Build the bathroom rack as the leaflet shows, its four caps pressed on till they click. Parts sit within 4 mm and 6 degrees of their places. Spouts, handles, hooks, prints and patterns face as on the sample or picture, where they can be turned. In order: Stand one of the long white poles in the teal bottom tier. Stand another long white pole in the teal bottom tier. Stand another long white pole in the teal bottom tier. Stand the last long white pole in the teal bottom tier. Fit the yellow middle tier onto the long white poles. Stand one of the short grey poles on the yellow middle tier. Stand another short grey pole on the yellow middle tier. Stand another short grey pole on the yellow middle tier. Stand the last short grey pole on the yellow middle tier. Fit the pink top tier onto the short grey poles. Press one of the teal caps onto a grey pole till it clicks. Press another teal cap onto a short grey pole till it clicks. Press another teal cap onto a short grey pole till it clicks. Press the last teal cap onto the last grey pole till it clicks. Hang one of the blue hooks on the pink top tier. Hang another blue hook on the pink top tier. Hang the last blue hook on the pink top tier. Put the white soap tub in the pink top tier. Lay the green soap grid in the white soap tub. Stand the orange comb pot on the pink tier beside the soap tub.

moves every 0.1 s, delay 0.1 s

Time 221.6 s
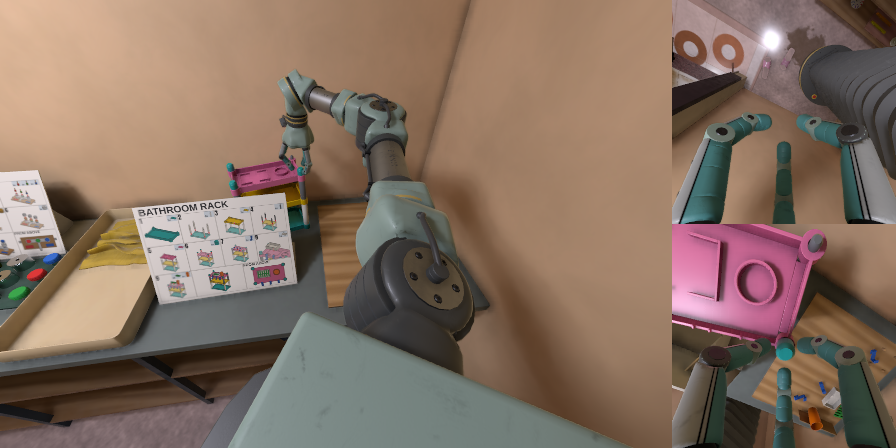C543 R471598427494599511599505512037t500474646i523513646m476514646e524545370 L404579181500600500540500592034t500525646i521488647m479487647e411541114 E433543

R486479459t500499500m501499500
R482485448i499500500
R480489442
R479493440
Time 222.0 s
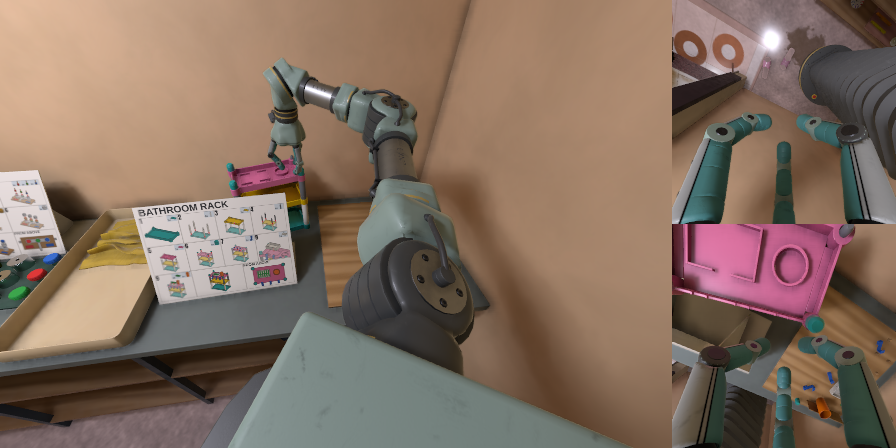C543 R466591413494599512599505512037t500473646i524513647m477513647e528544369 L404579181500600500540500592034t500525646i521488647m479487647e411541114 E433543

R478495439
R478496439
R478496439
R478497439
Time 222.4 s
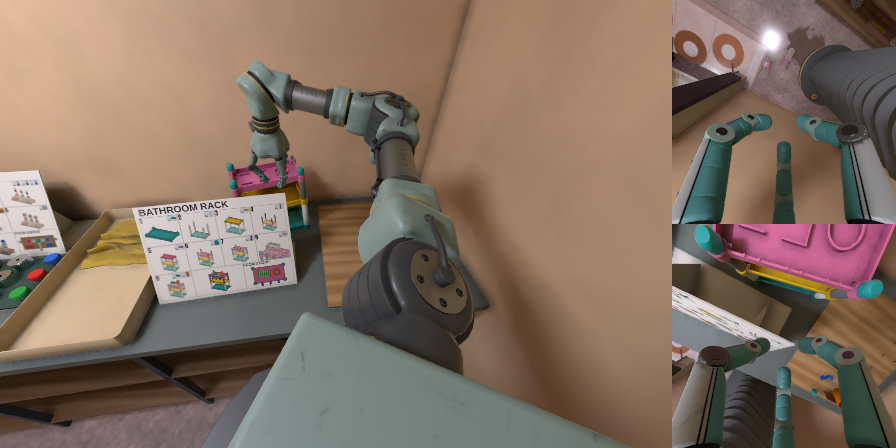C543 R457590392494599512599505512037t500473646i523513647m477513647e529544369 L404579181500600500540500592034t500525646i521488647m479487647e411541114 E433543

R478497439
R478498439e475490500
R478497440
R478497440
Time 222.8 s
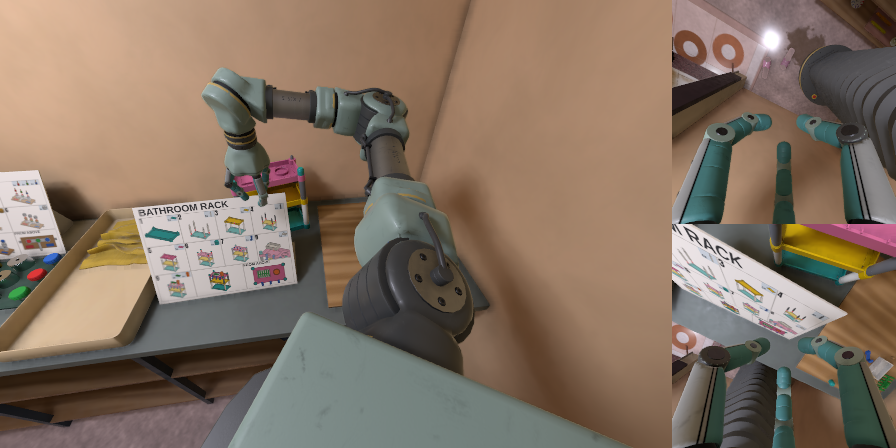C543 R449589371494599512599505512037t500473646i523513647m477513647e523542369 L404579181500600500540500592034t500525646i521488647m479487647e411541114 E433543

R478498441
R480498443
R481498448
R484498455
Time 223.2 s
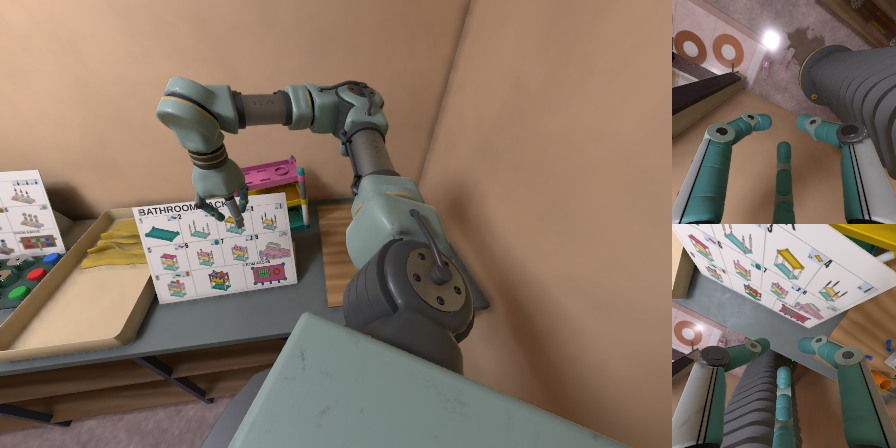C543 R441589350494599512599505512037t500473646i523513647m477513647e511538369 L404579181500600500540500592034t500525646i521488647m479487647e411541115 E433543

R487499463
R491499472
R495499481
R498499490
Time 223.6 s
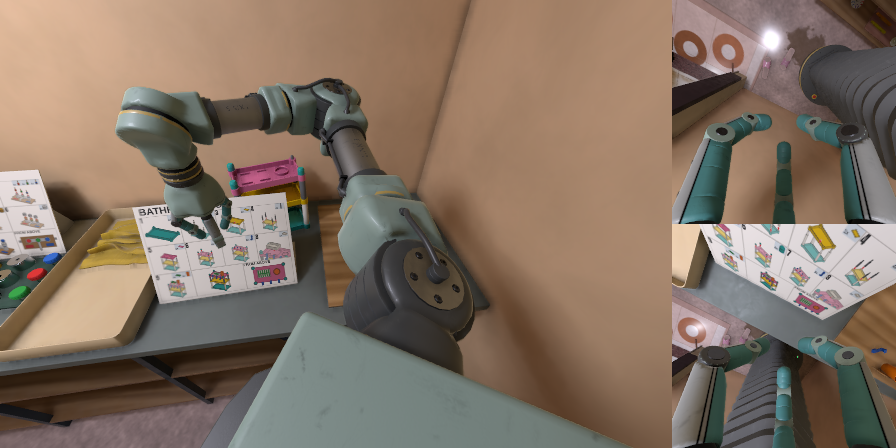C543 R436589338494599512599505512037t500473646i523513647m477513647e500537367 L404579181500600500540500592034t500525646i521488647m479487647e411541115 E433543

R500499496
hold
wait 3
R501499501
hold
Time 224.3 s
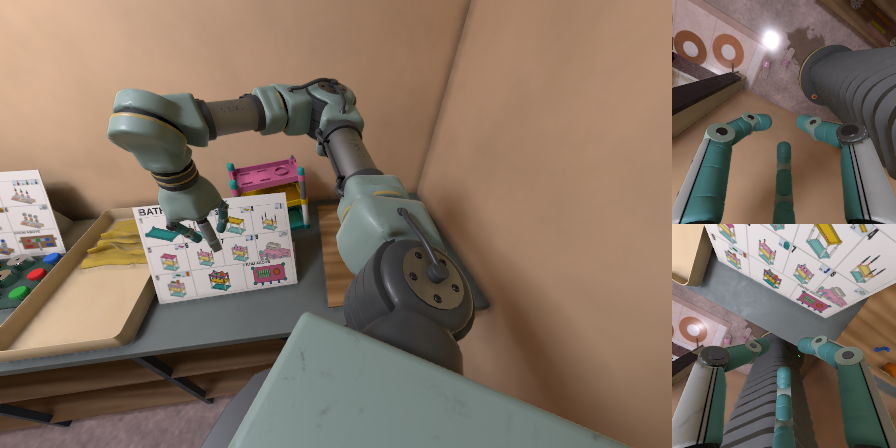C543 R435589336494599512599505512037t500473646i523513647m477513647e498536367 L404579181500600500540500592034t500525646i521488647m479487647e411541115 E433543

hold
hold
B500500499
B498501493
B496504481
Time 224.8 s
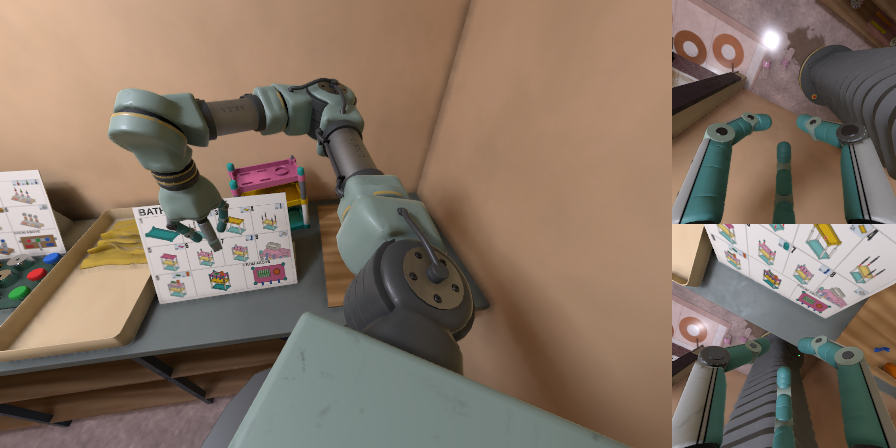C543 R435589336494599512599505512037t500473646i523513647m477513647e498536367 L404579181500600500540500592034t500525646i521488647m479487647e411541115 E433543

R502499500 B492507467
B490509453
B487511442
B485514432
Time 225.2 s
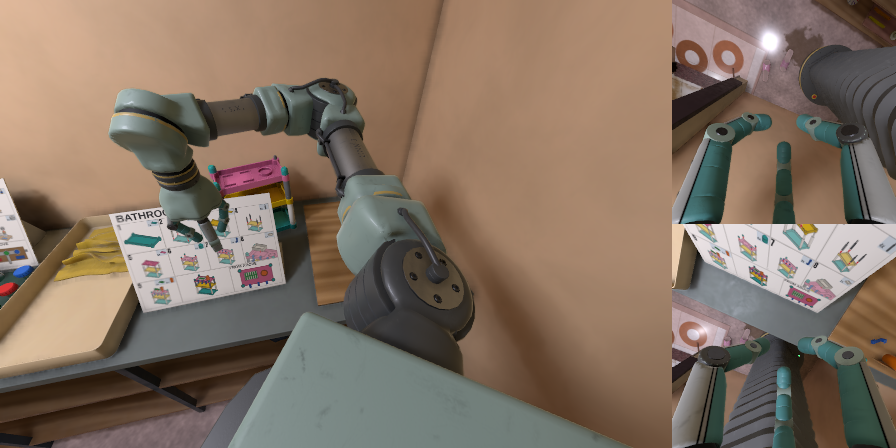C543 R436589336494599511599505512037t500473646i523513647m477513647e499536366 L404579181500600500540500592034t500525646i521488647m479487647e412541114 E433543

B484515426
B483516422
B483516421
B483516422
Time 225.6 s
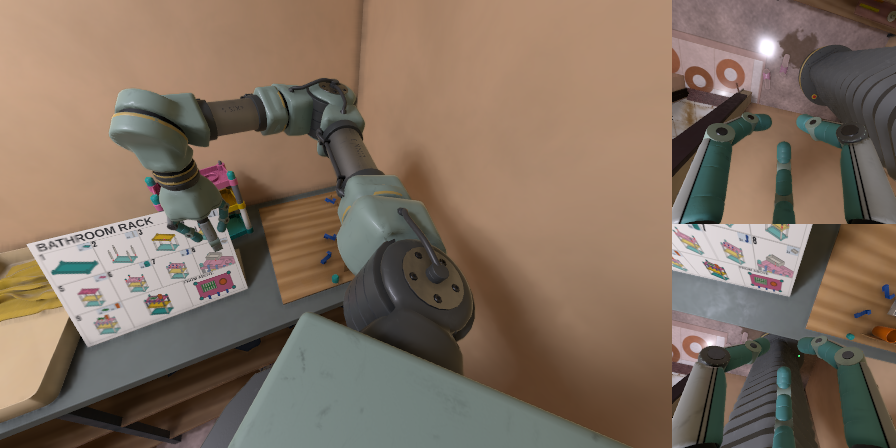C543 R435589336494599511599505512037t500473646i523513647m477513647e498536367 L404579181500600500540500592034t500525646i521488647m479487647e411541114 E433543

B485515426
B486513434
B488511444
B490509455
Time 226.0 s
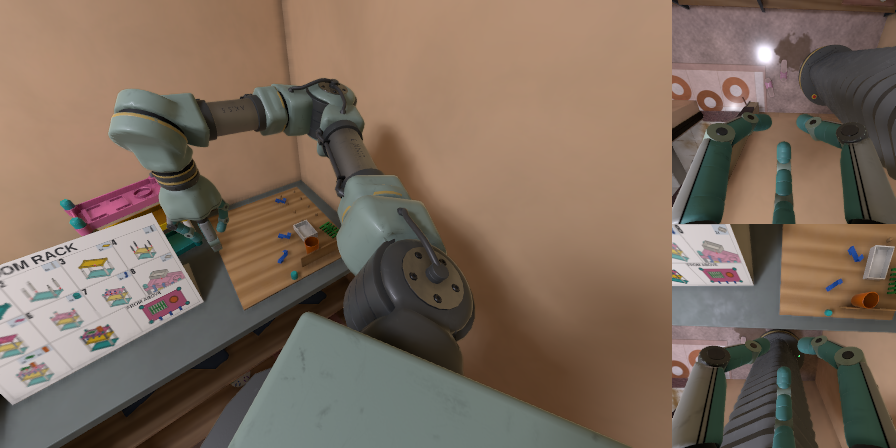C543 R435589336494599511599505512037t500473646i523513647m477513647e498537367 L404579181500600500540500592034t500525646i521488647m479487647e411541115 E433543

B493507468
B496503482
hold
hold
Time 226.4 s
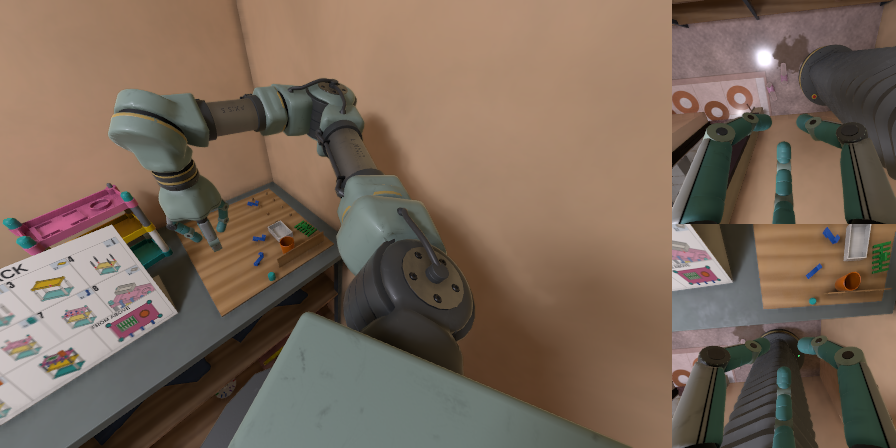C543 R435589337494599512599505512037t500473646i523513647m477513647e498537367 L404579181500600500540500592034t500525646i521488647m479487647e411541115 E433543

hold
hold
hold
hold
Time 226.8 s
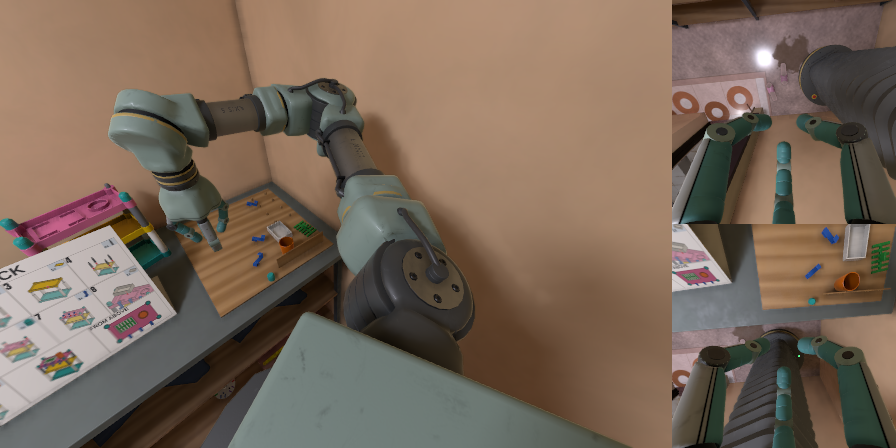C543 R435589336494599511599505512037t500473646i523513647m477513647e499536366 L404579181500600500540500592034t500525646i521488647m479487647e411541114 E433543

hold
hold
hold
E502500
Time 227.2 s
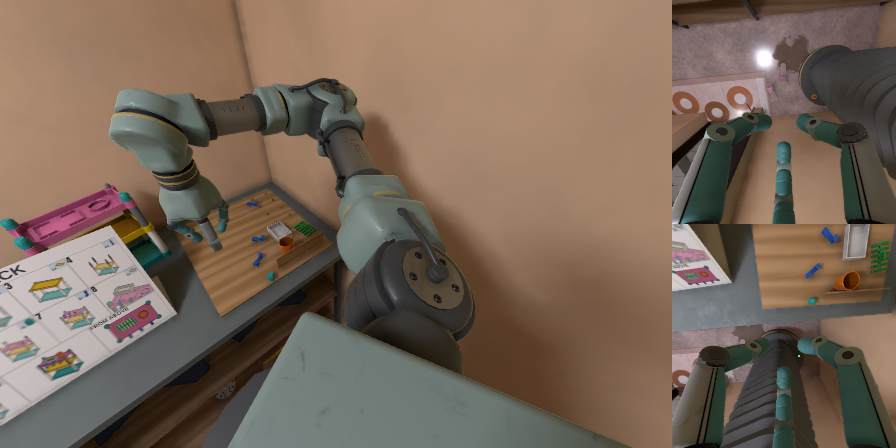C543 R435589336494599512599505512037t500473646i523513647m477513647e498536367 L404579181500600500540500592034t500525646i521488647m479487647e411541115 E433543

E518498
E547493
E582488
E607484
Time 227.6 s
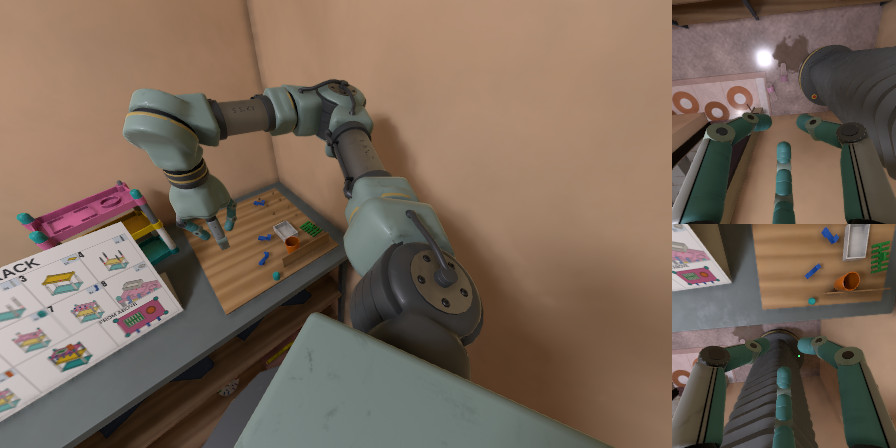C543 R442589340494599512600505506037t500473646i523513647m477513647e507537366 L401579187500600500545500589034t500525646i521488647m479487647e405541120 E437542

E615483
E603485
E573490
hold
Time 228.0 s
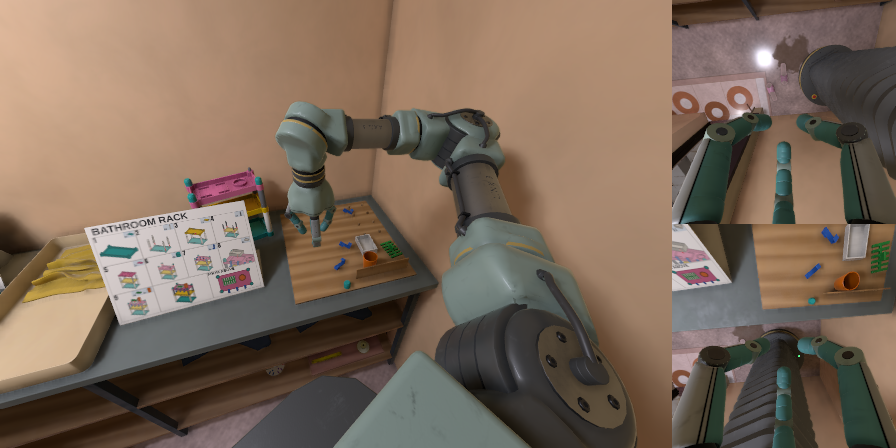C539 R495590353500599513593505463037t500473646i523513647m477513647e565538350 L393581232500600500579500561034t500525646i521488647m479487647e368543170 E462538

hold
hold
hold
hold
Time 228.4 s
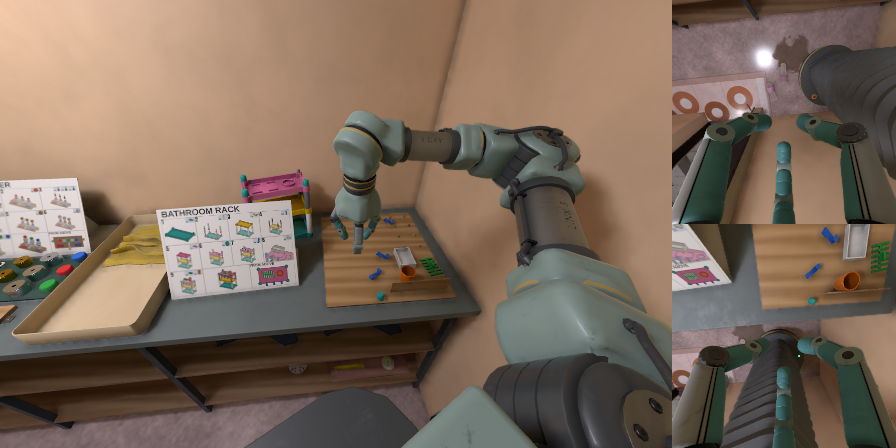C538 R513591352502599513587505451037t500473646i523513647m477513647e582538339 L395581246500600500587500550034t500525646i521488647m479487647e361543189 E470537

hold
R502496500500499500500t500498500i501501500m498501500
R505494501t500497500i503502500m497502500
R510501503500497499500
R514512506501495497500m498501500
R520529509501492496500
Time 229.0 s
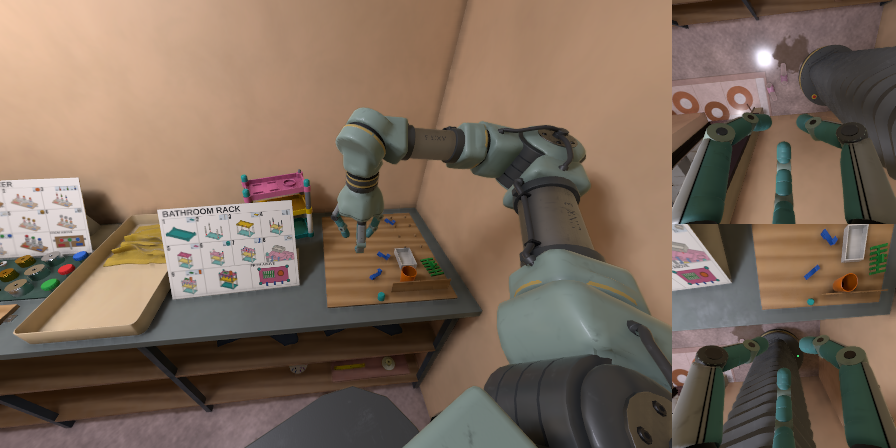C538 R514590353502599513587505452042t500471646i525515647m475515647e583538338 L395581246500600500587500550034t500525646i521488647m479487647e361543189 E470537

R524541512501490495500
R528551514501488495500
R529555515502487494500
R529557514502486494500
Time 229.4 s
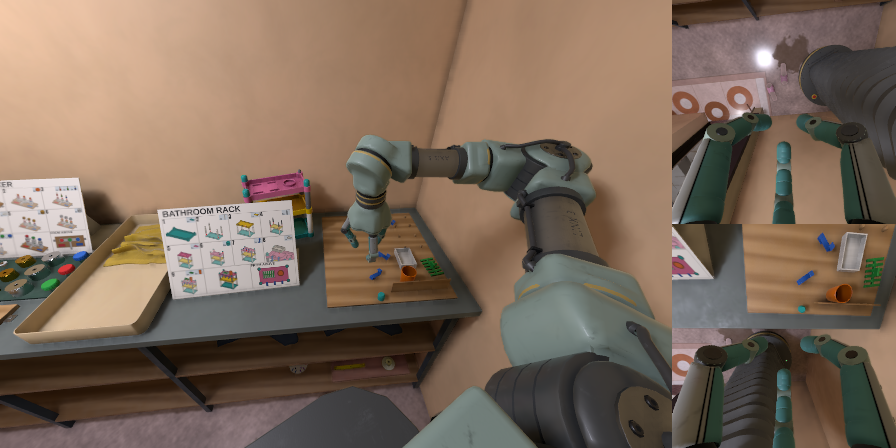C538 R522603357506599514593500462044t500470646i526515647m474515647e588544337 L395581246500600500587500550034t500525646i521488647m479487647e361543189 E470537

R527558513502486494500
R526559512502486494500
R524560511502486494500
R520559510502487494500
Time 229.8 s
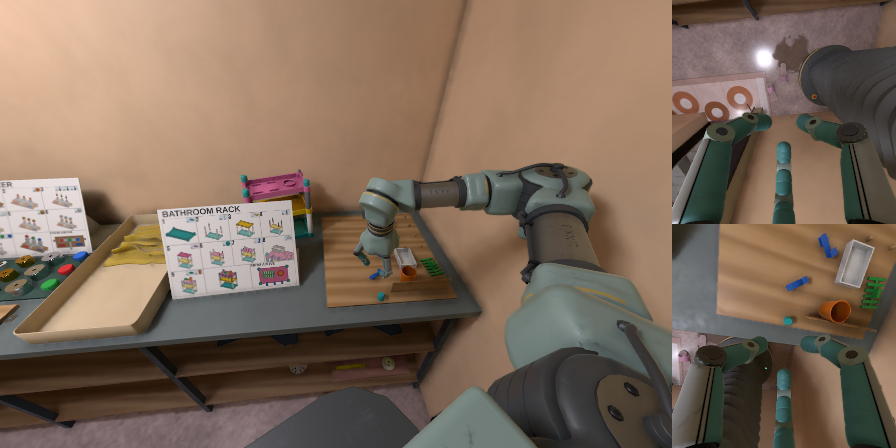C538 R531624362511598518597493478044t500470646i526515647m474515647e592553335 L395581246500600500587500550034t500525646i521488647m479487647e361543189 E470537

R516556508501488494500
R511549505501490495500
R507541502501491496500
R503531500
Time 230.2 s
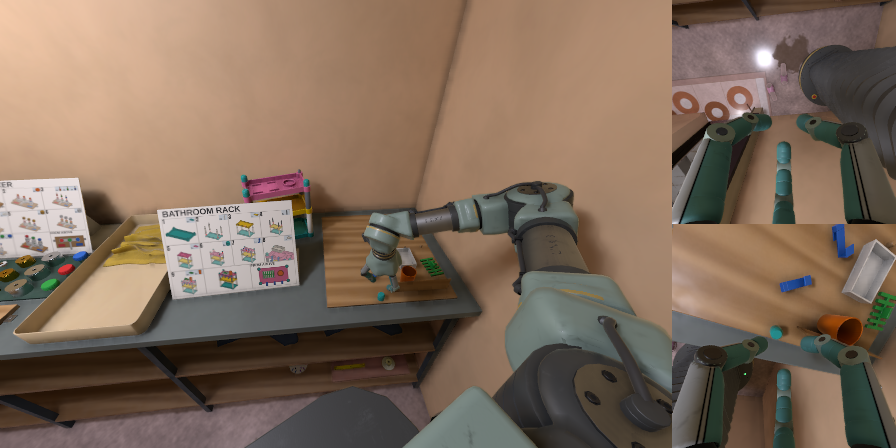C538 R538645366515597521599486493044t500470646i526515647m474515647e592561335 L395581246500600500587500550034t500525646i521488647m479487647e361543189 E470537

R501521499
R500511499
R500504499
hold
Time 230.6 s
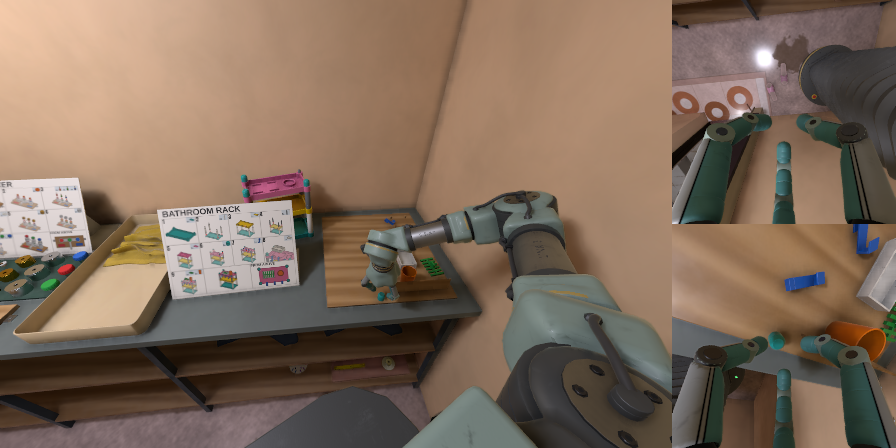C538 R539654366516596522599484498044t500470646i526515647m474515647e590566336 L395581246500600500587500550034t500525646i521488647m479487647e361543189 E470537

hold
hold
R500505499
R500511499501500500500
R500518499e493507503
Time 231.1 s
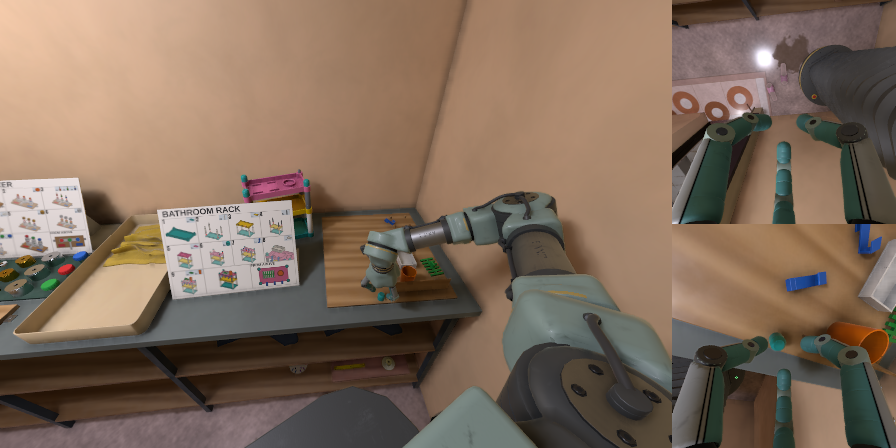C538 R538655366516596522599484498044t500470646i526515647m474515647e590566336 L395581246500600500587500550034t500525646i521488647m479487647e361543189 E470537

R500520499
R501519499
R501515499
R501508499
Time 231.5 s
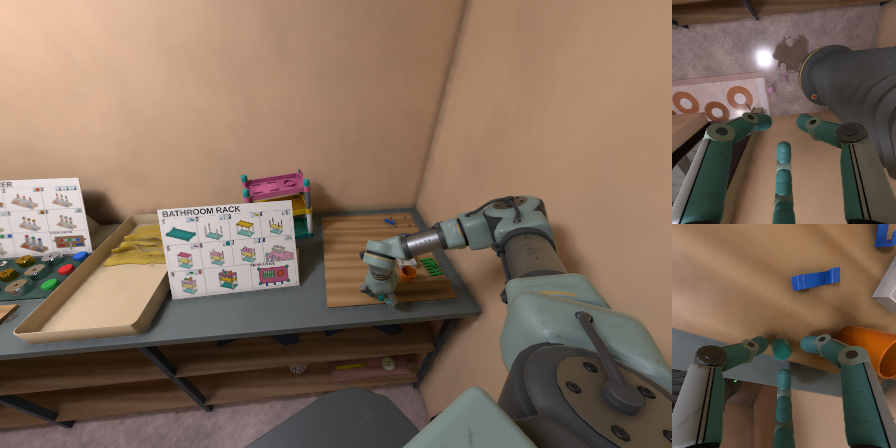C538 R539662366516596523599484498044t500470646i526515647m474515647e587569337 L395581246500600500587500550034t500525646i521488647m479487647e361543189 E470537

hold
hold
hold
Rt500504500i495497500m504497500
hold
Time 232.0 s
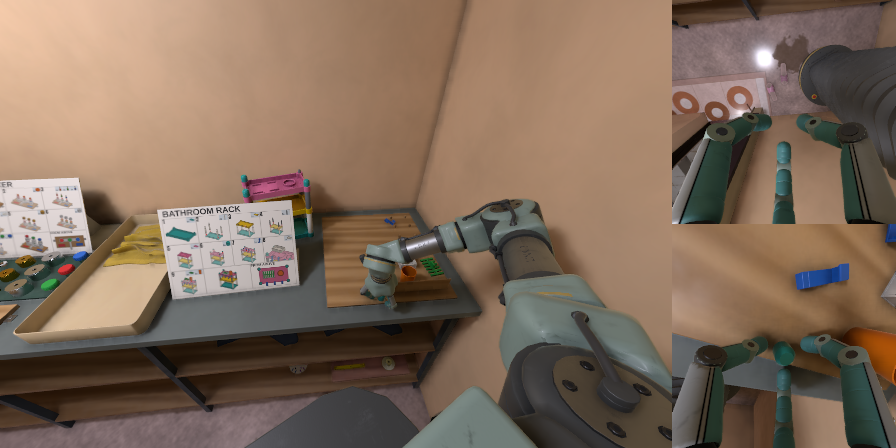C538 R539664366516596523599484498044t500470646i526515647m474515647e587570337 L395581246500600500587500550034t500525646i521488647m479487647e361543189 E470537

Rt500504500i495497500m504498500
Rt500504500i495497499m504498500
Rt500504500i495497499m504498500
Rt500504500i495497500m504498500
